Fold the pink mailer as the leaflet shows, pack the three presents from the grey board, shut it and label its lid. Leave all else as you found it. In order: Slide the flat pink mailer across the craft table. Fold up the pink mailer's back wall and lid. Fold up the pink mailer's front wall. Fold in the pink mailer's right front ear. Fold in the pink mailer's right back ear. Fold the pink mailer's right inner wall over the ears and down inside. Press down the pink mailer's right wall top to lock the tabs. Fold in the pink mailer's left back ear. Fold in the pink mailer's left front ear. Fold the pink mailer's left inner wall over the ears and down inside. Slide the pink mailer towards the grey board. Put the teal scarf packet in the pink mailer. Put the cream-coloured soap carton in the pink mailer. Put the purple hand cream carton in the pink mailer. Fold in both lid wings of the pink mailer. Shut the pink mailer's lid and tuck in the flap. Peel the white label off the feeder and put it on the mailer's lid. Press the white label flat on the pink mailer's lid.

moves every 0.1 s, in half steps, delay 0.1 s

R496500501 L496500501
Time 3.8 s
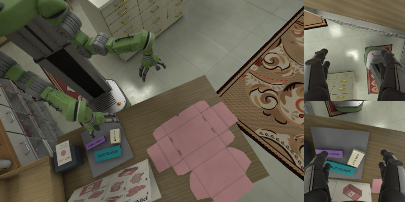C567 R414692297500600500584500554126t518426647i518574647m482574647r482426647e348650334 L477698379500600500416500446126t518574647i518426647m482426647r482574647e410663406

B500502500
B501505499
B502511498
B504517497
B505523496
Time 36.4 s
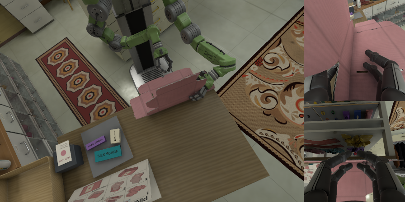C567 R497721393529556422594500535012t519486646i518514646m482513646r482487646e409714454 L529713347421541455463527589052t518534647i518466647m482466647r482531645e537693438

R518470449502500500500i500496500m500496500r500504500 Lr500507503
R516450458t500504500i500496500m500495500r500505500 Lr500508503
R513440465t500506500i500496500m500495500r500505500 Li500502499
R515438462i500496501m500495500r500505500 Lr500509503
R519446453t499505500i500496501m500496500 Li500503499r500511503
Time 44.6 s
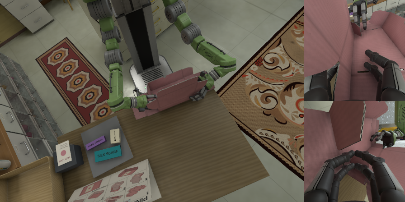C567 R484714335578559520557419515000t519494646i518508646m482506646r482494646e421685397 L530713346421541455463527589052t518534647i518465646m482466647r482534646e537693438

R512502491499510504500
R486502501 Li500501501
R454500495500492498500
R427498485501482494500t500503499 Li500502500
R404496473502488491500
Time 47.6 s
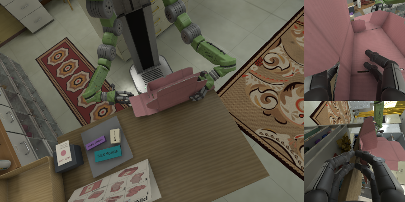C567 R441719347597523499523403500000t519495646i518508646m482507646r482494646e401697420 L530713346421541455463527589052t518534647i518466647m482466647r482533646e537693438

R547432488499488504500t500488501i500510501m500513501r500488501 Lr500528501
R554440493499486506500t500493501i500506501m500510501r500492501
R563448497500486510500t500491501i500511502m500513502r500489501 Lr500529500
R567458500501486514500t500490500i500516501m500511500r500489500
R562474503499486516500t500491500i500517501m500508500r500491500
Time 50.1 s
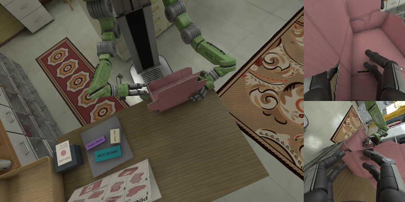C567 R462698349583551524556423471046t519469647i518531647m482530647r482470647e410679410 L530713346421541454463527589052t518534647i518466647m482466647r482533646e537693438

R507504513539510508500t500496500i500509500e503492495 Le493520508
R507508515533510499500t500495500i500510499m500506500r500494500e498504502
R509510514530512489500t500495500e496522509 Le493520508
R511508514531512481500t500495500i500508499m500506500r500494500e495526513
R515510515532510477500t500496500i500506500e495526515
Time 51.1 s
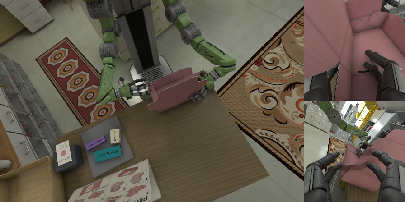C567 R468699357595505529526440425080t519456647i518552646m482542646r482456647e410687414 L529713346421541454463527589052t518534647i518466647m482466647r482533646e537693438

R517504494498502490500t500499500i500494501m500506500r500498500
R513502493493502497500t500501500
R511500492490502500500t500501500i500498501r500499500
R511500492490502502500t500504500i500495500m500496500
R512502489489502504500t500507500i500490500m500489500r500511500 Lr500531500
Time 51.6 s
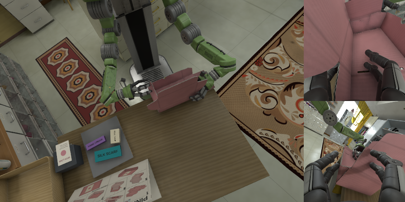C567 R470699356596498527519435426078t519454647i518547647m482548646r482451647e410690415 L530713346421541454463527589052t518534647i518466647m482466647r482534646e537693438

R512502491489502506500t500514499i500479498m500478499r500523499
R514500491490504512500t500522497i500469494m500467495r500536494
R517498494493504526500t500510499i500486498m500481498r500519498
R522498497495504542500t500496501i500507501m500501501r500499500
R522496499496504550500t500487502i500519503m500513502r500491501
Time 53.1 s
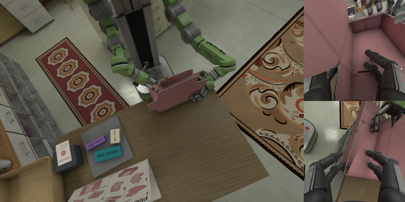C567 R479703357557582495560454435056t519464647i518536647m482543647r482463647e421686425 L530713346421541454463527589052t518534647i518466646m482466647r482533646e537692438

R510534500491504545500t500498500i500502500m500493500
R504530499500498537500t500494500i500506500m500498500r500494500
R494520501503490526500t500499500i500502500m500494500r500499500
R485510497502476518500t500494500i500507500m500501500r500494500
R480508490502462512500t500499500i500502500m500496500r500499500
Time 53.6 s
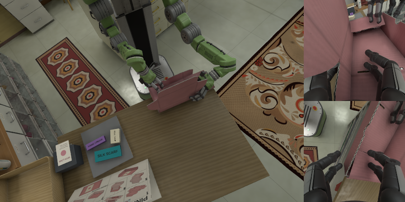C567 R478709359526596487574471440065t519459647i518540647m482544647r482459647e427684425 L530713346421541454463527589052t518534647i518466646m482466647r482533646e537692438

R478506484502450508500t500497500i500503500m500498500r500497500
R479506480501444504500t500501500i500499500m500498500r500501500
R487504476500444500500t500502500i500497500m500497500r500503500
R494504471501446496500t500507499i500490499m500490499r500510499e504498458 Le493514508
R500504469501452496500m500490500e506492460
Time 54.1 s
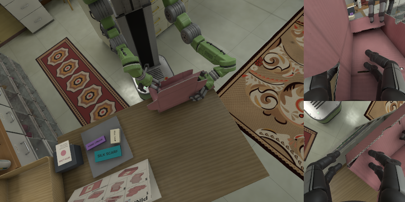C567 R474709355526597498594474480067t519459647i518541647m482545647r482459647e427681419 L530713346421541454463527589052t518534647i518466646m482466647r482533646e537692438

R504504472500458498500t500505500m500492500e506484468 Li500502500
R508504478498466500500
R508506482498470500500
R508506482498474500500e505476485 Le493532508
R508504482498476500500e506472489
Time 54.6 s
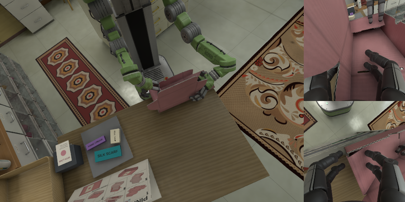C567 R475709350527596506595473513053t519465646i518533646m482538646r482467646e429679411 L530713346421541454463527589052t518534647i518466647m482466647r482533646e537691438

R508504482498478500500t500507499i500493499m500491499r500507499e507482486
R512504481496478503500m500491499e509488484
R514510481488482513500t500507499i500492499m500491499r500507499e519496494 Le493520508
R516514480475484526500t500505499i500492499m500492499r500506499
R513522485473488528500t500505500i500492500m500494500r500505500
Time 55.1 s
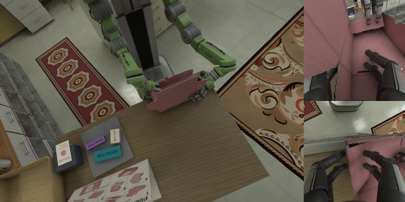C567 R477710346520598505592479533041t519472645i518529645m482530645r482474645e432673408 L530713346421541454463527589052t518534647i518466647m482466647r482533646e537693438

R508524490482494522500t500505500i500493500m500495500r500505500 Li500503500
R501528494491498514500i500494500m500496500r500504500
R499526494494500509500
R497522495496500509500t500504499i500493499m500495499r500506499 Lr500529501
R499514496496500511500t500505499i500492499m500494499r500507499
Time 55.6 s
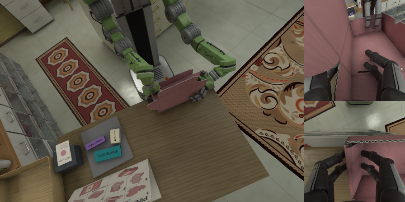C567 R477715344505600493592498539030t519477645i518523645m482524645r482478645e437679410 L530713346421541454463527589052t518534647i518466647m482466647r482533646e537693438

R499510496496500511500t500506499i500491498m500493498r500508498
R499506496496500509500t500506499i500491498m500493498r500508498
R499506496497500507500t500506499i500489497m500493498r500510497
R499508494499500504500i500487497m500492498r500510497
R497508495t500506498i500486496m500491497r500512496
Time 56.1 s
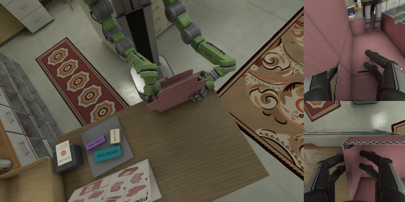C567 R477716344498599490592506539022t519482645i518520645m482519644r482482645e439680410 L530713346421540454463527589052t518534647i518466647m482466647r482533646e537693438

Rt500507498i500485496m500490497r500513496
R497506495t500508497i500484495m500489497r500514495 Lr500530500
R495506495t500508497i500483494m500488496r500515495
R494506493500500500500t500509497i500481494m500486496r500516494
R494506493501500496500t500509496i500480493m500485495r500516493
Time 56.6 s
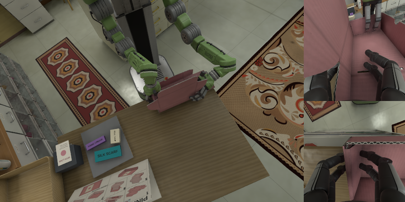C567 R476716344498599490592506539020t519484645i518520645m482519644r482484645e438679410 L530713346421540454463527589052t518534647i518466647m482466647r482533646e537693438

Rt500510496i500479492m500483494r500517493
Rt500510495i500478491m500482493r500518492
Rt500510496i500479492m500483493r500518492
Rt500510495i500481492r500518491 Lr500530500
Rt500509496r500517492
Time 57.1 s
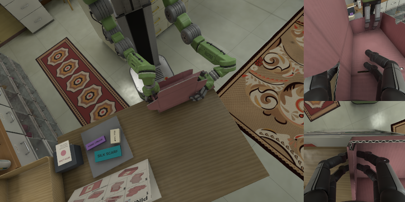C567 R475716343500600490592504538005t519489642i518509642m482510642r482489643e438680410 L530713346421541454463527589052t518534647i518466647m482466647r482533646e537693438

R504500497502500500500t500509496m500489495r500517492
R504502497i500485493m500488495r500518491 Lr500530500
R504504497t500510496i500484493m500487494r500519491
R504510499497500507500t500511495i500483492m500486493r500520490
R504518499493500516500t500512494i500482491m500485492r500521489 Li500502499
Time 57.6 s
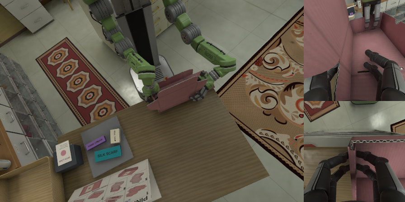C567 R475716343500600491592504538004t519489642i518509642m482510642r482490642e437680410 L530713346421541455463527589052t518534647i518466647m482466647r482533646e537693438

R506526499492498522500i500481490m500484492r500522489
R506532499492498522500t500512494m500484492r500522488
R504534499495500517500i500480489m500483491 Lr500531500
Ri500480490
R502532498i500481491m500484492 Li500504500r500532500
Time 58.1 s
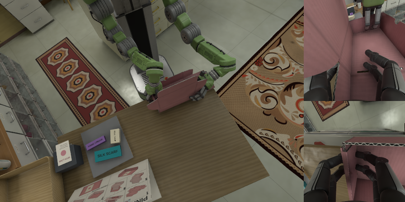C567 R475717343485597483591521537003t519489642i518508640m482508640r482489642e442681411 L529713346421541454463528589053t518534647i518465646m482466647r482532646e537693438

hold
hold
R502536498502498508500
R504540497499498515500 Lr500533500
R504546497497498517500
R502548498497498517500 Li500505499r500534499
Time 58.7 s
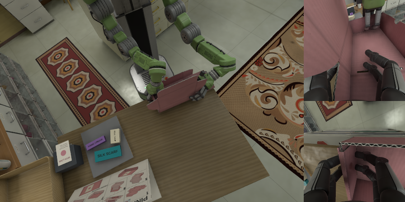C567 R476717344481596481590525536004t519488643i518507640m482507639r482487642e443681412 L529713346421541454463528589052t518534647i518465647m482466647r482532646e537693438

hold
Rt500516492i500484493m500487495
R497542496
Lr500535499
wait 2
R495534497507500494500 Lr500536499
R495528495511500485500t500512494i500488496m500491497r500521491 Lr500536498
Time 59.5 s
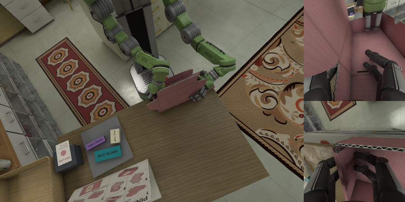C567 R476718344475594478588531536004t519486643i518506638m482505638r482485643e445682412 L529713346421540454463528589052t518534647i518466647m482466647r482532646e537693438

R495520495515498476500t500504499i500496499m500497499r500507498
R495510495516498470500t500499501i500500499m500500499r500499501 Li500505500r500536498
R495502495516498470500t500498500i500501499m500501499r500498500
R497492495513500475500t500498500i500501500m500501500r500498500
R497488496509500484500t500497500i500502500m500501500r500497500
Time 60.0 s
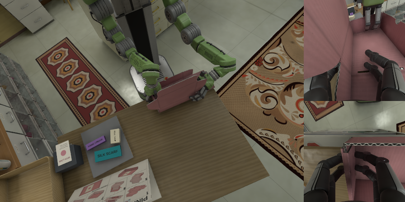C567 R476718344496599488592508539007t519485644i518508639m482507638r482484644e439681411 L530713346421541454463528589050t518534647i518468647m482466647r482534646e537693438

R500486498t500496500i500503500m500502500r500496500 Li500502500
R500486498i500503500m500502500 Lr500533499
R501476496m500502500 Li500501500
R502454498
R504434497e503440495 Lr500532499e493518508
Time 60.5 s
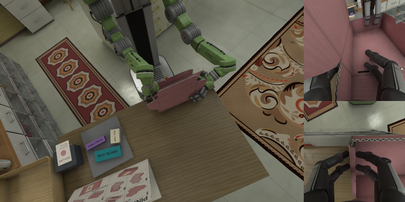C567 R476713344503600492592500539015t519481644i518511639m482511639r482480643e437677410 L530713346421541454463527589050t518534647i518468647m482466647r482534646e537693438

R513434493504500501500t500497502i500507504m500507504r500497502 Li500500499
R522450487509500504500t500495502i500510505m500511505r500495502
R536474486511500506500t500495502i500512506m500512506r500495502 Lr500532500
R545494489511500504500t500496501i500509504m500509504r500496502 Lr500531500
R536510495507500503500m500506503
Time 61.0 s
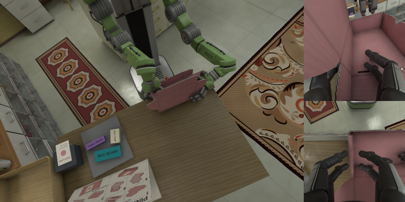C567 R479699342501600497592500539028t519476646i518520644m482520644r482476645e441662405 L530713346421541454463528589051t518534647i518467646m482466647r482534646e537693438

R518518498i500503501r500498501 Li500500501
R506522499
R502522498m500501500 Lr500530500
R502522498t500499501i500501500
R504524497
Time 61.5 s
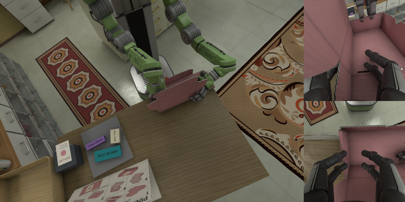C567 R484701342500600499592501539035t519475646i518526646m482526647r482474647e444661403 L529713346421541454463527589052t518534647i518466647m482466647r482534646e537693438

R504524497t499498502
Rt499497502r500498500
Li500501499
Li500502499r500530500
R501520496t500496502 Lr500530501
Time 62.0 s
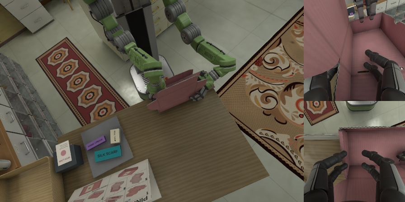C567 R484702342499600499592502539035t518475646i518526646m482526646r482474646e444661403 L529713346421541454463528589052t518534647i518466647m482466647r482533646e537693438

R499502494
R497484495502496498500t500493502i500503500m500503500r500495500
R499476496497478496500t500493501r500497500
R500476500493456495500t500498499
R502488502487436497500t500498499i500505500m500505500r500496500
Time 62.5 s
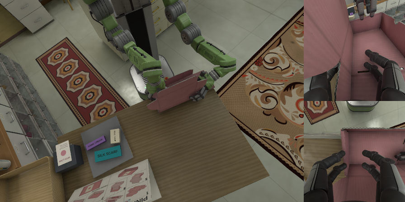C567 R484699342500600499590501544043t518469648i518528646m482528646r482471646e444660403 L530713346421541455463527589052t518534647i518466646m482466647r482534646e537693438

R503494504483424497500t500500499i500503500m500503500r500497500e488530523
R503500505482418502500t500494500i500508500m500508500r500493500e486522530 Li500501500
R505498503482418504500t500498500i500503500m500503500r500497500
R511502502489416506500t500493500i500508500m500508500r500493500e496514511
R516510501500416508500t500498500i500503500m500503500r500497500e505500497
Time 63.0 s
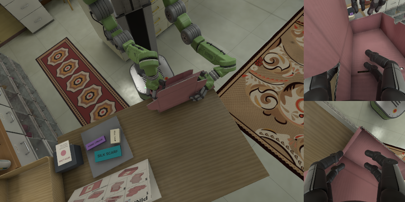C567 R484696343506599486544510589054t518465647i518535646m482535647r482465646e441666409 L530713346421541455463527589052t518534647i518466646m482466647r482533646e537694438

R522518499511416512500t500493500i500508500m500508500r500493500e519488482
R526526499515420515500t500498500i500502500m500502500r500498500e527488472
R526538499515432513500t500493500i500507500m500507500r500493500e529496473
R522552499512450510500t500489500i500511500m500511500r500489500e521508481
R512570499508472507500t500489500i500511500m500511500r500488500e511530494 Li500502501e493518508
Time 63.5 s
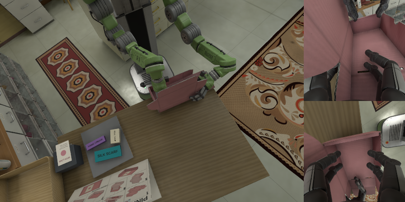C567 R489701344502600497473504596066t518459647i518541646m482541647r482460646e446665405 L530713346421541454463527589052t518534647i518466646m482466647r482534646e537693438

R505580497e499542504
R502572498e495544507 Le493516508
R502554498 Li500501500
R502538498 L497540505
R502532498 L499532504501500496500
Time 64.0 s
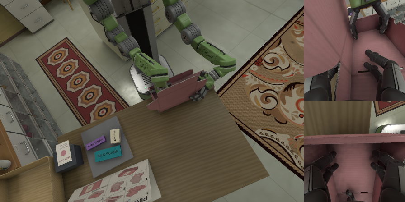C567 R490716345500600500461499592087t518448647i518551647m482551647r482448646e447673404 L530713346421541455463527589051t518534647i518466647m482466647r482534646e537693438

R502526498 L508510507501498496500i500501499
L522486510499498496500i500502499m500501500
Ri500498501 L549482520499498496500r500528499
Rm500496501r500496501 L574486529t500497500i500501500m500503500r500510498
Ri500495502r500495502 L580490532495500497500m500503500r500496498
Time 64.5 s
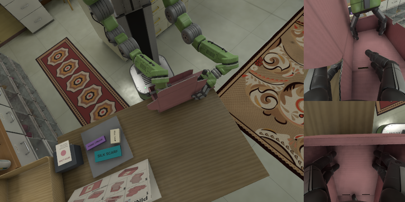C567 R491719344500600500461500592091t518448647i518555646m482555646r482451646e446674404 L534711348422543454462527588051t518534647i518467647m482466647r482558648e539693439

Rm500495502r500494502 L575492525492500493500t500495500m500505500r500491499
Ri500494502m500494502 L563494519485500487500t500496500r500489500
Rm500494501r500493501 L558494512477500478500t500495500m500505500r500488500
Ri500494501m500494501 L548496506472500473500t500496500i500499500m500505500r500487500
Ri500494501m500494501r500492501 L539496500471500471500t500495500m500505500r500488500
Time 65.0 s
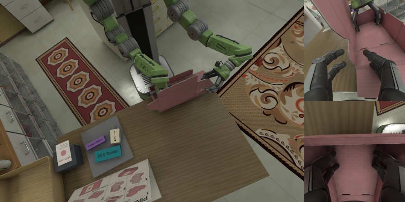C567 R491718344500600500461500592090t518448647i518554647m482554647r482451647e446674404 L553709354426544449465540585045t518528647i518467647m482472647r482548647e547689442

R498526502m500493501r500492500 L527500490473502471500t500496500m500505500r500488500
Ri500493501r500491500 L517502484475506470500t500495500m500505500r500488500
L512502479475508470500t500496500m500505500r500488500
Rr500491500 L512504477475510470500t500495500m500505500r500488500
Rm500493501 L511508475473512469500t500496500m500505500r500488500
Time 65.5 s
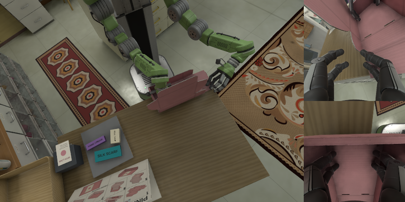C567 R491718344500600500461500592089t518448647i518553647m482553647r482450647e446674404 L560708353436548440480564574039t518521647i518467647m482478647r482532647e548691444

Ri500493501m500492500r500490500 L511510475471514467500t500495500m500505500r500488500
L511512475470516465500t500499500i500501500m500501500r500495500
Ri500492500 L512512477473516467500t500494498i500511498m500509497r500493497
Rr500489499 L510512480475514470500t500498500i500502500m500503500r500498500
L508514482478514474500t500496500i500505500m500504500r500496500
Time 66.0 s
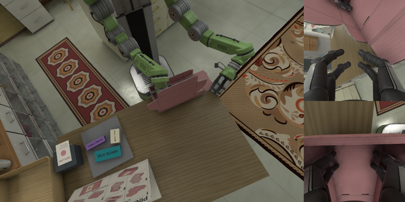C567 R491718344500600500461500592089t518448647i518553647m482550646r482450647e446674404 L564710346443550435513584553031t518515646i518469646m482484646r482517646e548691442

Ri500492501m500496501r500488499 L507512484481512479500t500498501i500503501m500502501
L501512485485510485500t500496500m500504500r500496500
Rm500497501 L482512481490508490500t500496500i500505500m500504500r500496500
L462512475495506495500t500496500i500505500m500504500r500496500
Rm500497501r500493500 L445510473500504498500t500496500i500505500m500504500r500496500
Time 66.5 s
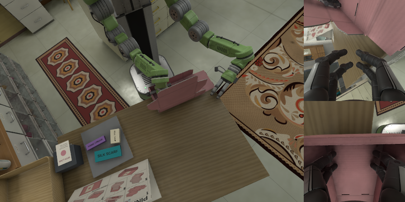C567 R491718344500600500461500592089t518448647i518553646m482550646r482446646e446674404 L564713342444549433532587537018t518510646i518475647m482491646r482512646e548691440

Rm500498501 L441508472t500496500i500505500m500504500r500496500
Rr500494500 L459504480i500505500r500496500
Li500505500r500496500
Ri500491502m500499502r500495500 L500500498i500505500m500502500r500496500
Li500505500r500496500
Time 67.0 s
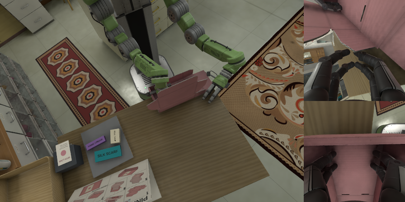C567 R491718344500600500461500592089t518448647i518553646m482550646r482446646e446674404 L554715337444550434534587537007t518505646i518482647m482494647r482508647e543693438

Rr500496500 Li500505500
Rm500500501 Li500505500
Li500505500
Ri500490501m500501501r500497501 L498502498i500505500
Li500505500
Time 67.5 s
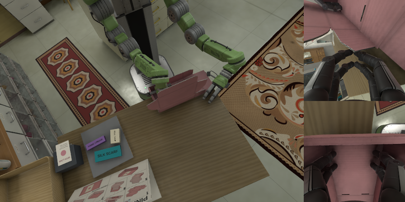C567 R491718344500600501461499592089t518448647i518553647m482550647r482446646e446673404 L554715337443550434534587537000t518505646i518489647m482493648r482507648e543693438

Rr500498501 L500502498i500506500
Ri500490500m500501500 Lt500493497i500510495m500513494r500487494
Rm500502500r500498500 Lt500491496i500513493m500516492r500484492
Rr500499500 L491500508502504500500t500496498i500504497m500508497r500493497
L478500523505510497500i500504498r500493497
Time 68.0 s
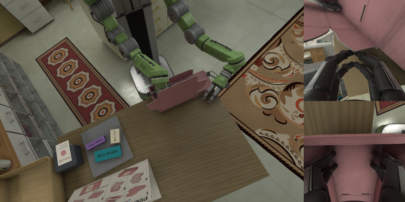C567 R491718344500600500461500592088t518448647i518551647m482551647r482446647e446674404 L554715337443550434534587537000t518504646i518493647m482494647r482505647e542693438

Rm500502500 L468500542507516494500i500504498m500506497r500494497
Rr500500501 L465500556507520494500
L462500563505522495500i500504498r500494497
Rm500503501 L456500562505524495500t500498499r500494497
L447498548505526495500m500506497
